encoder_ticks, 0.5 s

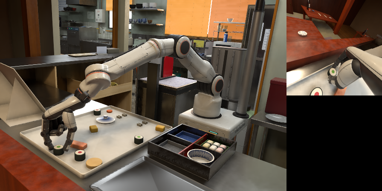R joints 11 49 61 -41 46 51, 868 -206 966, 13 10 -99, 59 -81 0, 18, tips 22 38 177, 22 92 178, 9 62 100, -14 57 90, -30 56 81. Torso joints 531. Base. Camera 1295 524 1407, -75 -60 -28, -64 77 5
2177,2601,2747,1585,2571,2629,18,22,38,177,22,92,178,9,62,100,-14,57,90,-30,56,81,531,0,0,2048

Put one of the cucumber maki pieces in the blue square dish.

2176,2584,2738,1591,2599,2604,3,22,43,176,22,87,177,9,63,94,-14,59,84,-30,57,76,531,0,0,2048
